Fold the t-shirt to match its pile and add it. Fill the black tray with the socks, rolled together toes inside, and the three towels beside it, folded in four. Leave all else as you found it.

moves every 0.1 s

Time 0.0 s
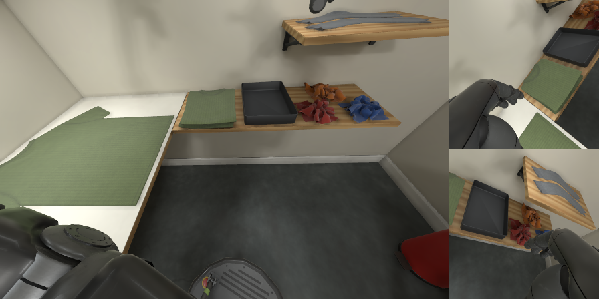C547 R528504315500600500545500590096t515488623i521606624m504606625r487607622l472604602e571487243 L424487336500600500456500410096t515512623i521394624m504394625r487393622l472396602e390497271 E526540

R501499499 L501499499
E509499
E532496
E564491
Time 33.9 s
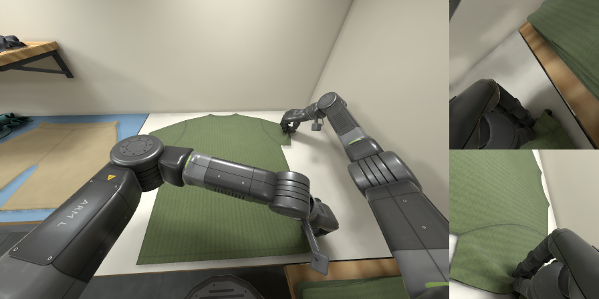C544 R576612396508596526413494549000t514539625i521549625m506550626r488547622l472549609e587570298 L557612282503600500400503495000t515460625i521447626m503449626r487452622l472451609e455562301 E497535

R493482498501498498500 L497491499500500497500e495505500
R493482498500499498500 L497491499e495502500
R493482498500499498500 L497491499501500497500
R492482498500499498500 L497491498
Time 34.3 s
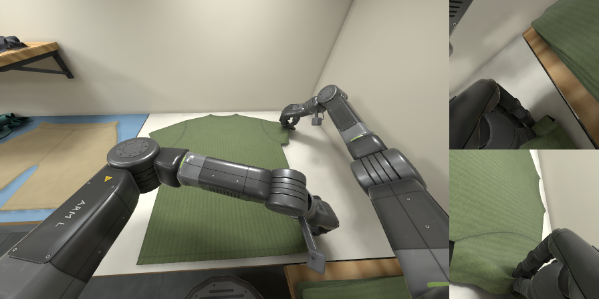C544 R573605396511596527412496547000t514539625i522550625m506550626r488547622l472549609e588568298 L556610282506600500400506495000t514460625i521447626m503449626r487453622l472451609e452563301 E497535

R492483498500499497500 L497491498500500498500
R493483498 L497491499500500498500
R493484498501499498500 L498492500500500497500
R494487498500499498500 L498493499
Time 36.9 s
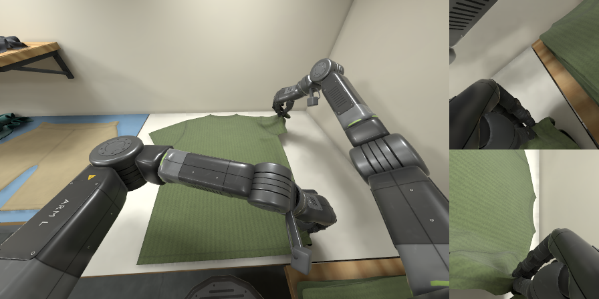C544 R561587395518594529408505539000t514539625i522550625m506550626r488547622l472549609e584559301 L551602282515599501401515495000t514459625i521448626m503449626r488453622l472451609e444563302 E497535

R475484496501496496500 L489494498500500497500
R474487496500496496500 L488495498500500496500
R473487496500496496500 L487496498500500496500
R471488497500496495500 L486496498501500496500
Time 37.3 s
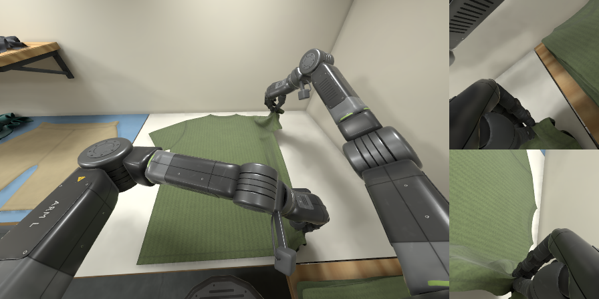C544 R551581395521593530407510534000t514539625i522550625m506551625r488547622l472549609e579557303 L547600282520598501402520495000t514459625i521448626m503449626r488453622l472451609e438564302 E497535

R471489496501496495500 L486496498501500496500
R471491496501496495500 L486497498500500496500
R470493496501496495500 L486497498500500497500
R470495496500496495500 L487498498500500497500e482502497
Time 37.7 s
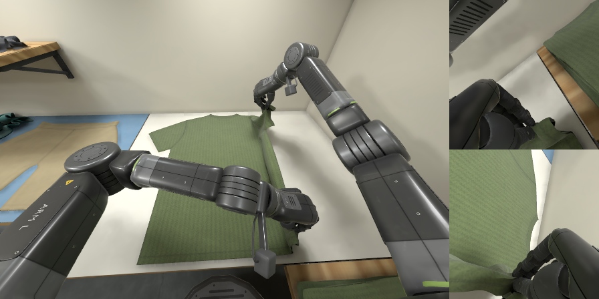C544 R540578394526591532406516529000t514539624i522550625m506551625r488547622l472549609e573554305 L542599282525597502403525495000t514459625i521448626m503449626r488453622l472451609e431566301 E497535

R470497496500496495500 L487499498500500496500e482503496
R471500496501495495500 L487501498500500496500
R471503496501495495500 L487502498500500496500
R470505497501495495500 L487503498500500496500
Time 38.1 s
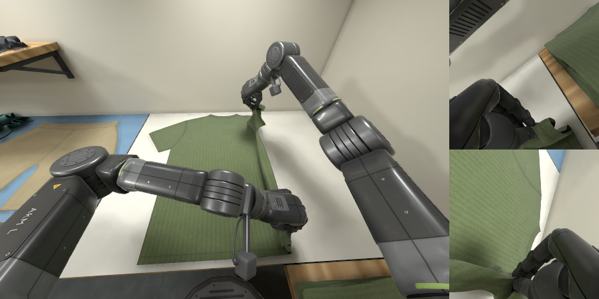C544 R529578393530589535405523523000t514539624i522550626m506551625r488547622l472549609e566553307 L537599281530595502405530495000t514459625i521448626m503449626r488453622l472451609e424568299 E497535

R469507496501495495500e481498502 L487504499500500496500
R470509496502495495500e482499502 L488504498501500495500
R472510496502495495500 L488505498501500495500
R473511496501495495500 L489505498501500496500
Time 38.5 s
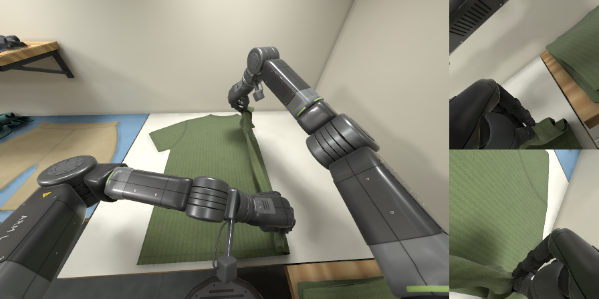C544 R517582392534586538406529517000t514539624i522550626m506551625r488547622l472549609e559553307 L533601281537593502407537495000t514459625i521448626m503449626r488453622l472451609e416573296 E497535

R475512496501495495500 L490507498500500496500
R477513497501495495500 L491506498500500496500
R479514497501496496500 L491506499500500496500
R480516497502496496500 L492506499500500497500
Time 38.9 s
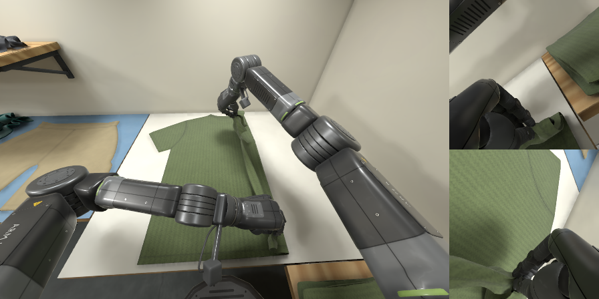C544 R508588392537583541407535512000t514539624i522550626m506551625r488547622l472549609e551554307 L529604281541591503409542495000t514459625i521448626m503449626r488453622l472451609e410577292 E497535

R481517497502495496500 L493506498500500497500
R482519497501495496500 L494507499500500497500
R482522496501496496500 L494507499500500497500
R484524496501496495500e485507498 L494508499500500497500
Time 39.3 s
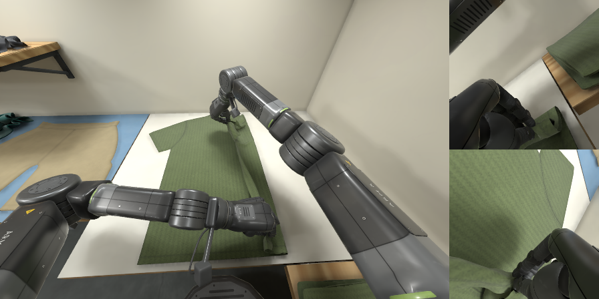C544 R501594391538581545408540507000t514539624i522550626m506551625r488547622l472549609e544557307 L527606281545589502411545495000t514459625i521448626m503449626r488453622l472451609e406580289 E497535

R485525497502496495500e486504498 L495508498501500497500
R488523498502496496500e487503498 L495507499501500497500
R490520497501496497500e488503497 L497505499500500497500
R494516497e490503498 L498505499
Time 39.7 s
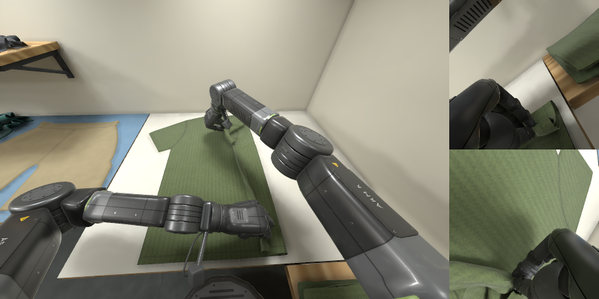C544 R496604391541577548411545503000t514539624i522550626m506551625r488547622l472549609e540559306 L525609281549587503413549495000t514460625i521448626m503449626r488453622l472451609e403583285 E497535

R496511498501498499500e493502500 L499504499500500499500
R499505499
hold
hold
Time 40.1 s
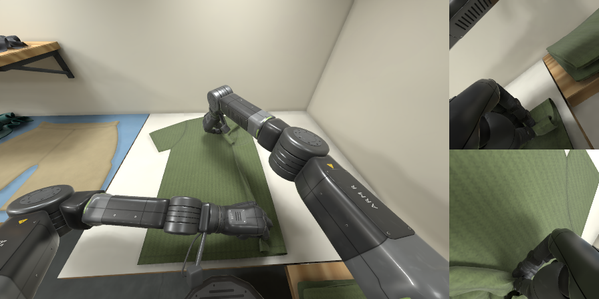C544 R494609391541576550412547502000t514539624i522550626m506551625r488547622l472549609e539559306 L524611281550587503414550495000t514460625i521448626m503449626r488453622l472451609e402584284 E497535

hold
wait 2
R503499498 L502499499
hold
L502500499
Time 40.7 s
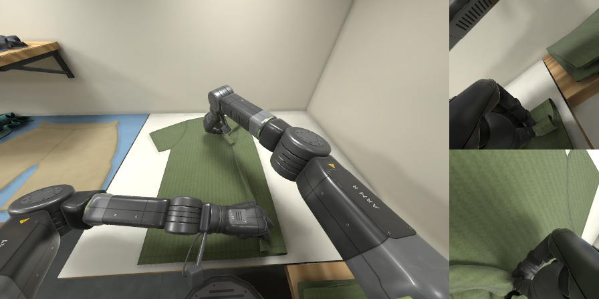C544 R495609391541576550412547502000t514539624i522550626m506551625r488547622l472549609e540559306 L525611281550587503413550495000t514460625i521448626m503449626r488453622l472451609e402584285 E497535

hold
hold
hold
R501501499499500501500t505535482i497480490m499490495r500501500l500501500 L501500499500500501500t506464481i498520490m502512493
R501502499t503521490i498491495m499498497r499506500l499505500 L501500499500500503500t504478490i499510495m501504496r500494500l499495500
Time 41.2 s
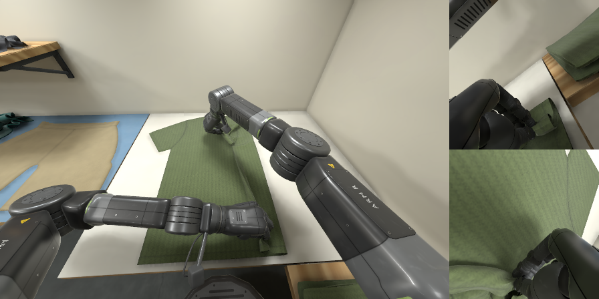C544 R495609391541577550411546501000t514540624i522550626m505551625r488547622l472549609e540560306 L525611281550587503413550495000t514460625i521448626m505449626r488453622l472451609e402585285 E497535

R500503499499500502500t502501498i499507500m499508499r500510500l499512501 L501501499500500504500t501499498i500494500m499492499r500488500l499489500
R500503498500500502500t501491500i500512501m500512500r500512500l500512500e502499501 L501501499500500504500t500510500i499489500m498489500r500485500l500487500
R500503498499501503500t502488501i500514500m500512501l500512500 L501502499500500504500t501512500i499489499m499489499r500490500
R501502499t501488502i500509499m500507501r500508500l501507499 L501501499500500504500t500512500r500494500l500493500
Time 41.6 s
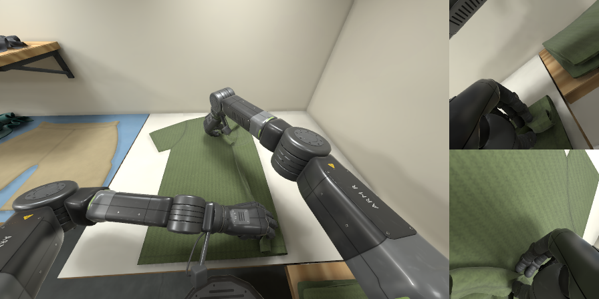C544 R494611390539578549410544501012t515534624i521562626m504562625r487559622l472562610e540559306 L525612281545589503411545495012t515466624i521439625m505439626r488439622l472438609e404583286 E497535

R500502499499500503500t500495501i500502499m500502500 L501501499500500504500t500505500i500498500m499498500l501496500
R499503498500500503500t500499500 L500501499500500503500t500501500
R497502497500501503500t500501500 L497501499500500503500t500498500i500499500m500499500r500501500l501501500
R494500496500501502500 L494500499500500503500t501492499i500502499m500501499r500504500l500504500
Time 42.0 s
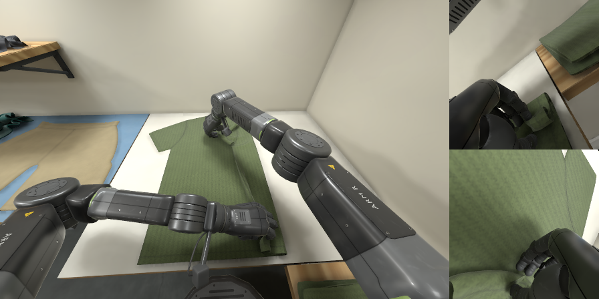C544 R493612390536580547408540502019t515529625i521563625m504564625r487564622l472566609e541561306 L524613281540592502409540495018t515469624i521436625m504436625r487437622l473435609e405582288 E497535

R492499495500501502500t500501500 L491500499t501489498i500504499m500502499
R491499494500502502500 L491500498500500502500t501490497m500503499
R491499494500502502500 L491499498500500502500t499506501i500499501m500500501r500497500l500496500
R491498495500502502500 L491499499500500503500m500499501l500496500
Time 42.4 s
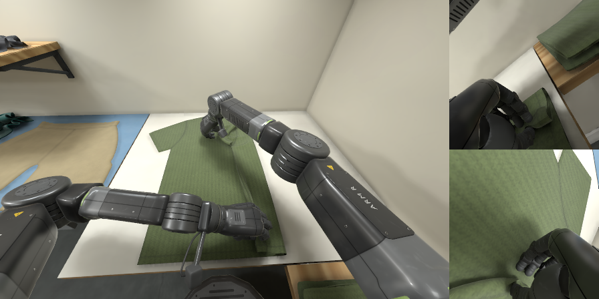C544 R489612389535581547407538504018t515530625i521563625m504564625r487564622l472566609e540561306 L520613280538593502408538495011t515463623i521438625m504437625r487439622l472436610e402579287 E497535

R491498495500501503500 L491499499
R491498495500502503500 L491499498500500502500
R492499495 L491499498500500503500
R492499494501502502500 L492499499500500503500
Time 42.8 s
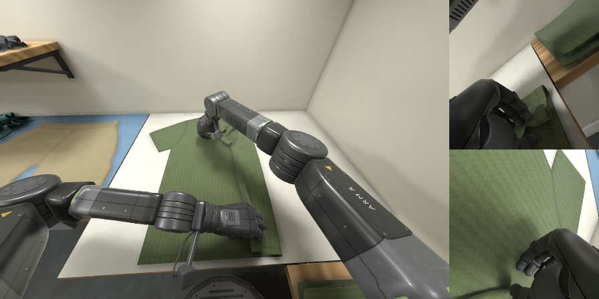C544 R485612387534582546406535506018t515530625i521563625m504564625r487564622l472566609e539562306 L516613280534594502406534495017t515469624i521437626m504437625r487437622l472434609e399577286 E497535

R492499494501501502500 L492499499500500502500
R492499495500502503500 L491499499500500502500t501501501
R491498495500502503500 L491499498499500503500
R491498495 L491499498
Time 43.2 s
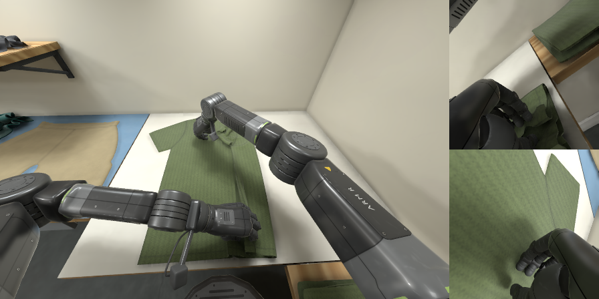C544 R482612385532583545405531508018t515530625i521563625m504564625r487564622l472566609e539562306 L512613280532595502405532495018t515469625i521437626m504437625r487437622l472434609e397574285 E497535

R492499495500501502500 L492499499500500502500
R492499495500502502500 L492499499500500502500
R492499495501502503500 L492499498500500503500
R491497494501502503500 L491499498500500503500t500501500
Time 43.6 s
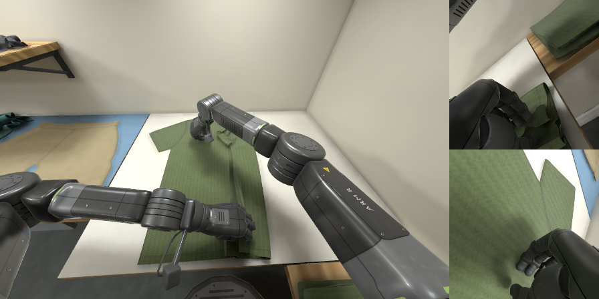C544 R478612384530584545405529511018t515530625i521563625m504564625r487564622l472566609e539563305 L508613280529596502404529495018t515469625i521437626m504437625r487437622l472434609e394572284 E497535

R491491493500503502500 L489493498e490486496
R492482493500504500500e495488500 L487486498
R494473492500504500500e498479502 L486479498
R497468492500505500500e502475501 L486474498
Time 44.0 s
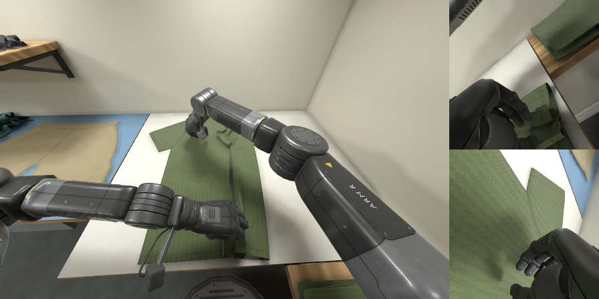C544 R475607382532584544405528515018t515530625i521563625m504564625r487564622l472566609e538558306 L504608279528596502404528495018t515470625i521437626m504437625r487437622l472434609e389565281 E497535

R501464492500505500500 L488472499t500499500
R503465492500505500500 L491475498
R503476494 L496484499
R502489497 L499493499
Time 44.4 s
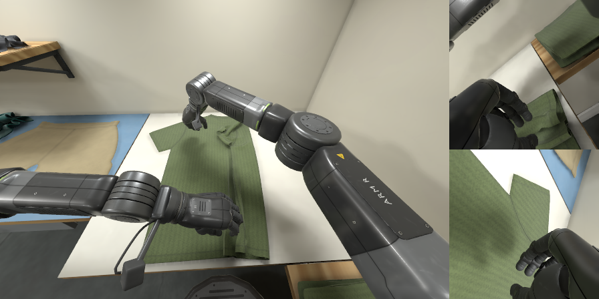C544 R475594379534584542406528521018t515530625i521563625m504564625r487564622l472566609e540551306 L499599279528596502404528495018t515469625i521437626m504437625r487437622l472434609e385558279 E497535

hold
hold
hold
L507499499500500502500t500497499i500501499m500501499r500503500l500503500
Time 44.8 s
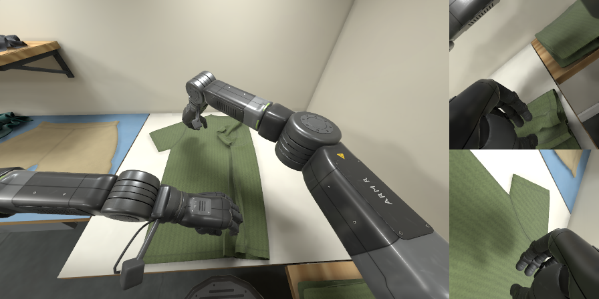C544 R475594379534584542406528521018t515530625i521563625m504564625r487564622l472566609e540550306 L499599279528596502404528495017t515469625i521437626m504437625r487437622l472434609e385558278 E497535

L514500499500500504500t500491498i500504499m500502499
L521501499500500506500t500497499i500501500m500501500
L525502499500500508500t501492498i500504500m500502500
L526503498500500508500t501487495i500507498m500504499
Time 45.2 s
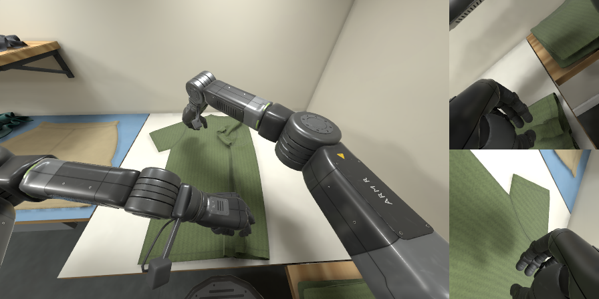C544 R475594379534584542406528521018t515530625i521563625m504564625r487564622l472566609e540550306 L507600279519598501402519495007t516462623i521440625m504439625r487439622l472437609e395556287 E497535

L525504498499499508500t502484494i500509497m500505498
L524505498499499508500t499507503i500498501m500500501e537491521
L523506498500500508500t499512504
L522509498500500507500
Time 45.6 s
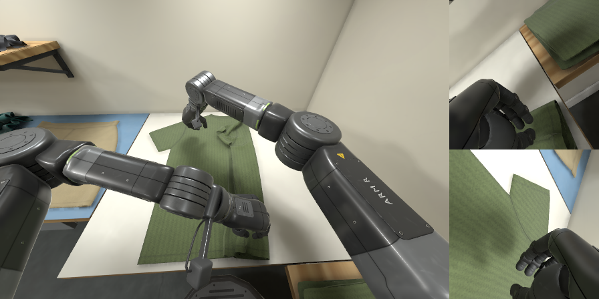C544 R475594379534584542406528521018t515530625i521563625m504564625r487564622l472566609e540550306 L516602279508600500401508494008t515464624i521440625m504440625r487440622l472437609e410553296 E497535

L520513498500500506500m500499500
L517514498500500505500
L514513498500500504500
L510510498500500503500
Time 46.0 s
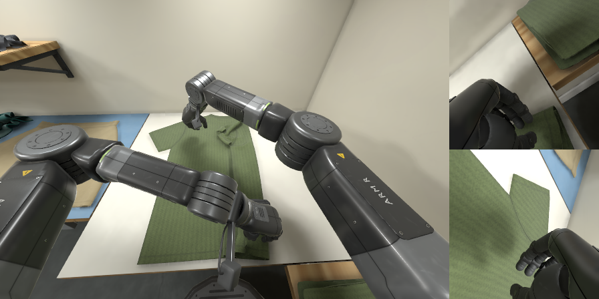C544 R475594379534584542406528521018t515530625i521563625m504564625r487564622l472566609e540550306 L522608278501600500400501494011t515466624i521440626m504440625r487440622l472437609e421554299 E497535

L507508498500500502500
L504504499
hold
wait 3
L501500499
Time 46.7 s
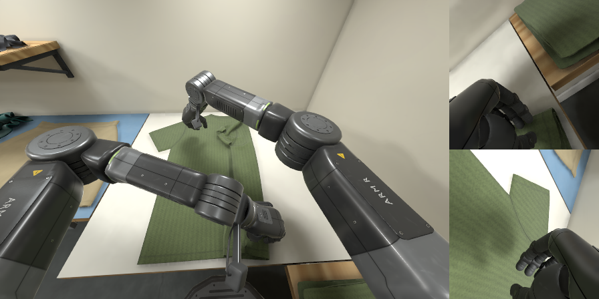C544 R475594379534584542406528521018t515530625i521563625m504564625r487564622l472566609e540550306 L523609278500600500400500494011t515466624i521440626m504440625r487440622l472437609e424555300 E497535

hold
L500501499
hold
L500501499
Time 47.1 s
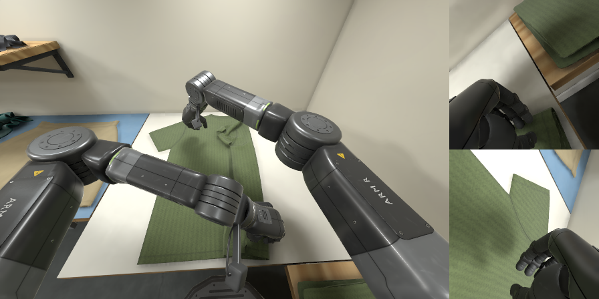C544 R475594379534584542406528521018t515530625i521563625m504564625r487564622l472566609e540550306 L523610278500600500400500494011t515466624i521440626m504440625r487440622l472437609e424556300 E497535

hold
hold
L500500499
L500501499
hold
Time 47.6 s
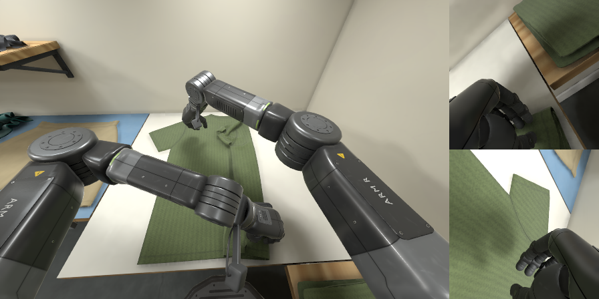C544 R475594379534584542406528521018t515530625i521563625m504564625r487564622l472566609e540550306 L523611278500600500400500494011t515466624i521440626m504440625r487440622l472437609e424556300 E497535

hold
hold
L501502499
L501504499
L500505499
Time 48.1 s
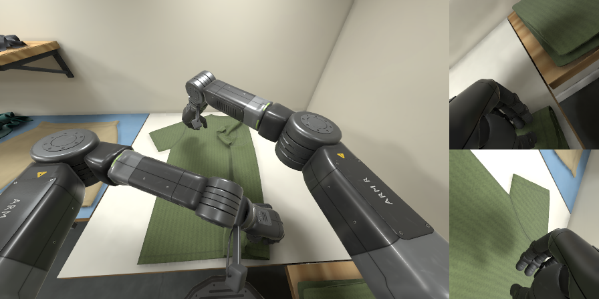C544 R475594379534584542406528521018t515530625i521563625m504564625r487564622l472566609e540550306 L523612278500600500400500494011t515466624i521440626m504440625r487440622l472437609e424557300 E497535

L500504500
hold
L500501499
hold
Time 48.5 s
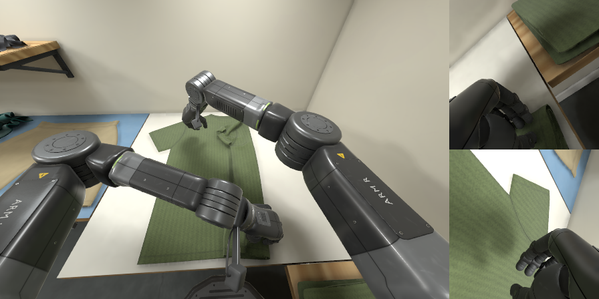C544 R475594379534584542406528521018t515530625i521563625m504564625r487564622l472566609e540550306 L523613278500600500400500494011t515466624i521440626m504440625r487440622l472437609e424558300 E497535

L501500499
L503500500
L506500500
L507499500
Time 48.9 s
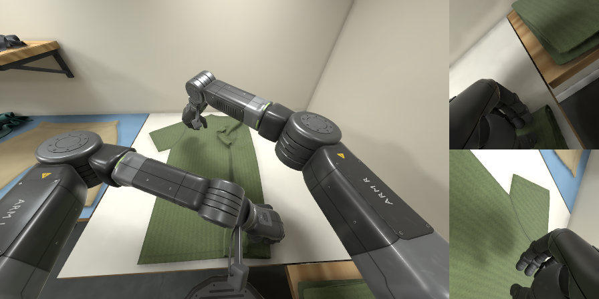C544 R475594379534584542406528521018t515530625i521563625m504564625r487564622l472566609e540550306 L524613278500600500400500494011t515466624i521440626m504440625r487440622l472437609e425558300 E497535

L507499500
L507499500
L507499500
L507499501
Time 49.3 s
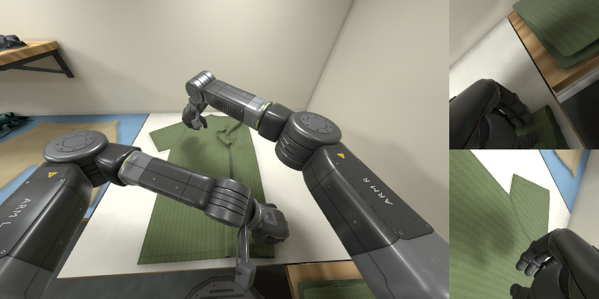C544 R475594379534584542406528521018t515530625i521563625m504564625r487564622l472566609e540550306 L527613279500600500400500494011t515466624i521440626m504440625r487440622l472437609e428558301 E497535

L507499501
L507500500
L507500500
L507499500
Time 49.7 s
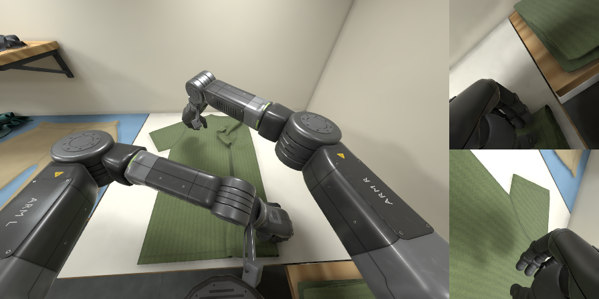C544 R475594379534584542406528521018t515530625i521563625m504564625r487564622l472566609e540550306 L530613279500600500400500494011t515466624i521440626m504440625r487440622l472437609e430559301 E497535

L507499500
L507499500
L507500501
L507499501
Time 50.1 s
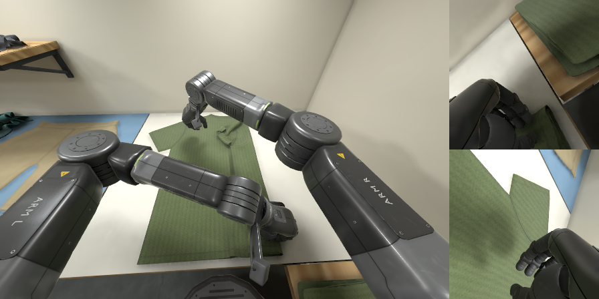C544 R475594379534584542406528521018t515530625i521563625m504564625r487564622l472566609e540550306 L532613280500600500400500494011t515466624i521440626m504440625r487440622l472437609e433559302 E497535

L507499500
L507499500
L507500501
L507499501
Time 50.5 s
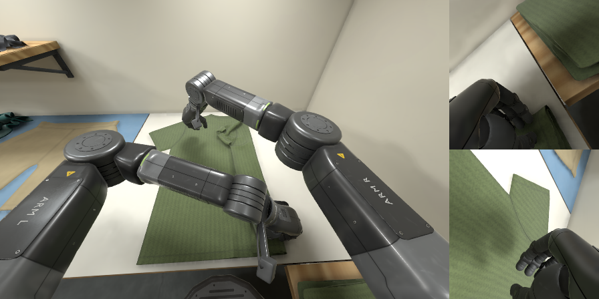C544 R475594379534584542406528521018t515530625i521563625m504564625r487564622l472566609e540550306 L535613280500600500400500494011t515466624i521440626m504440625r487440622l472437609e436559302 E497535

L506499500
L504499500
Lr500499500
R500499499
hold
Lr500499500
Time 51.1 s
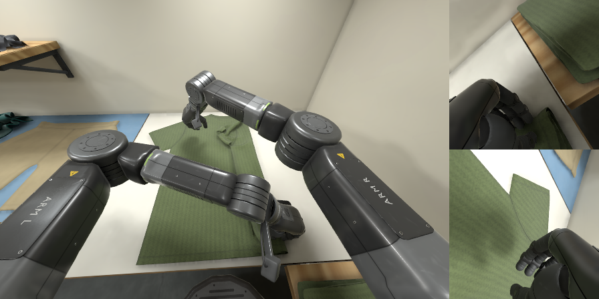C544 R475594379534584542406528521018t515530625i521563625m504564625r487564622l472566609e540550306 L536613281500600500400500494011t515466624i521440626m504440625r488439622l472437609e437559302 E497535

hold
hold
hold
L500500499
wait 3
R503498501500501502500t500494500i500506500m500505500r500506500l500506500 L499488499500501501500
R505497504501502503500t500492500i500508500m500508500r500508500l500508500 L498475499e499481500
R509497506501502505500m500507500 L497464500501500500500e496474500
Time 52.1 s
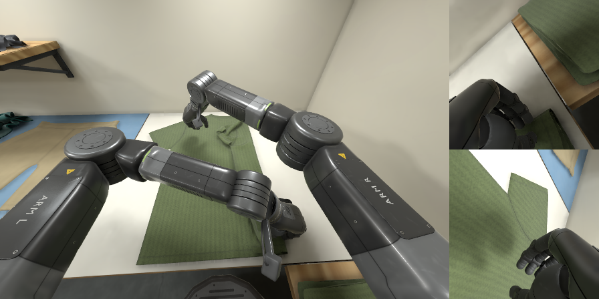C544 R476594380533585541406526522027t515526625i521568625m504568625r487568622l472570609e541551306 L536609281499600500400499495012t515466624i521440626m504440625r488439622l472437609e437556302 E497535

R510497507501502506500 L494462502501499500500
R511498507500502506500 L488465505500497500500
R509498506500501504500 L481470509500495500500
R509499506500500503500 L471475514500494500500
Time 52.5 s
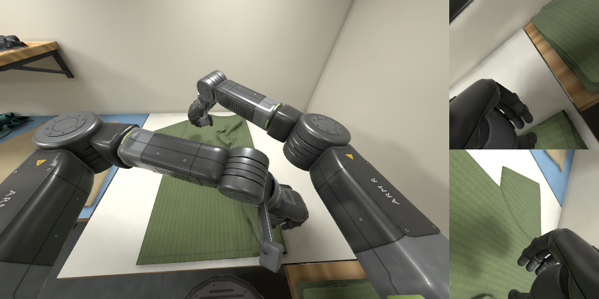C544 R479593383528587541405519524034t515522625i521571625m504572625r487572622l472573609e546552307 L531595283500600501400500491012t515466624i521440626m504440625r488439622l472437609e431547301 E497535

R508499505501500503500 L464478517500493500500
R509499505501501504500 L457480521500493500500
R508500505500501504500 L454482523500493501500
R508500504500501503500 L453486526500494501500e451495480
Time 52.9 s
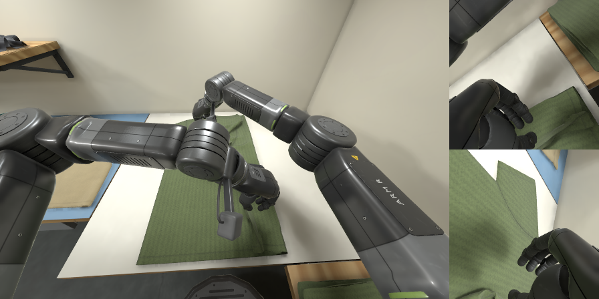C544 R483593385524588541404514525034t515522625i521571625m504572625r487572622l472573609e549553307 L515588291500600501402500481012t515466624i521440626m504440625r488439622l472437609e414544297 E497535

R508499504500501503500 L454489526500494500500
R508499504501500503500 L457493525500493500500
R507500503501500503500 L460497524499491501500
R507500503500500503500 L463499525500490501500
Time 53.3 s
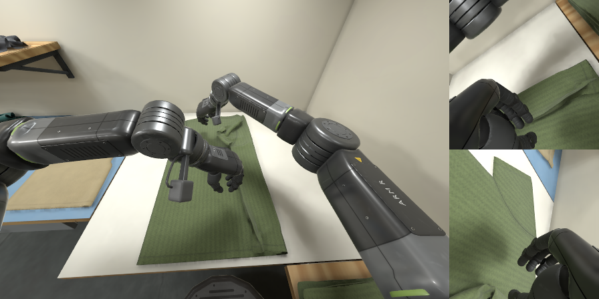C544 R485594387521588542404511525034t515522625i521571625m504572625r487572622l472573609e552555307 L500585301500600501404500473012t515466624i521440626m504440625r488439622l472437609e398545288 E497535

R508500503500501503500 L463499526500490501500
R507500503 L463499527500490500500
R506500502501500502500 L463499528500489500500
R506500502500500502500 L463499528500489500500
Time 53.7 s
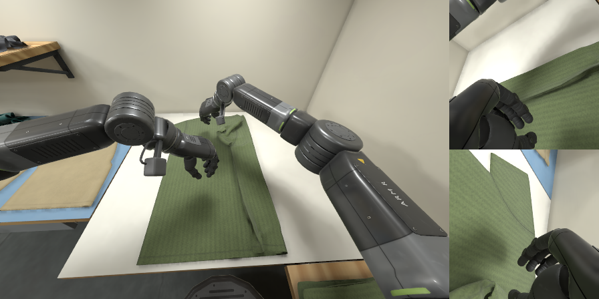C544 R488594389518589542404507526034t515522625i521571625m504572625r487572622l472573609e555556307 L483585313500600500409500458012t515466624i521440626m504440625r488439622l472437609e387547280 E497535

R507501502500501503500 L464499529500489501500e484500484
R507501503500501503500 L465499529500490501500
R507501503 L465499530501490501500
R507501502500500502500 L465499531500489500500
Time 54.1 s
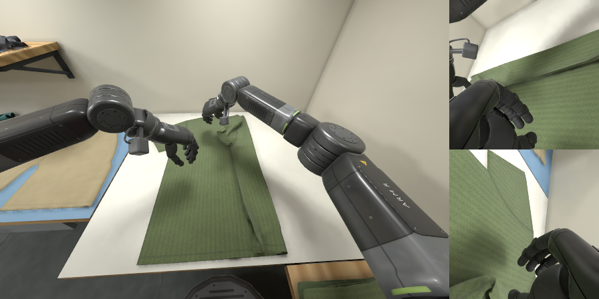C544 R490595391515590542404504527034t515522625i521571625m504572625r487572622l472573609e556558307 L468585325500600500416499445012t515466624i521440626m504440625r488439622l472437609e381548274 E497535

R506501502501500502500 L466499532500489500500
R507501502501500503500 L467499532500489500500
R507501502 L469499532501489501500
R507501502500501502500 L470499533501489501500
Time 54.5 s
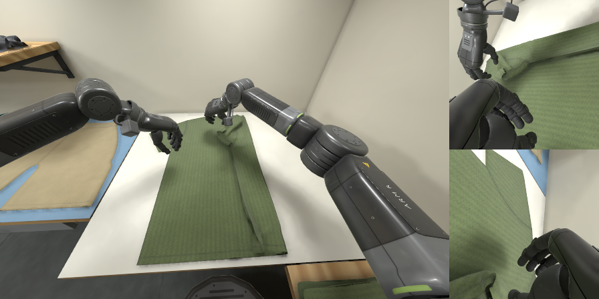C544 R492596392513590543404501527034t515522625i521571625m504572625r487572622l472573609e559559307 L455585339500600499426499433012t515466624i521440626m504440625r488439622l472437609e379550272 E497535

R506501501500501502500 L471500533501488501500e503498504
R507502502 L471501534500488500500e503498504
R507503502500500502500 L472502534500487500500e505499506
R507502502 L472503535501487500500
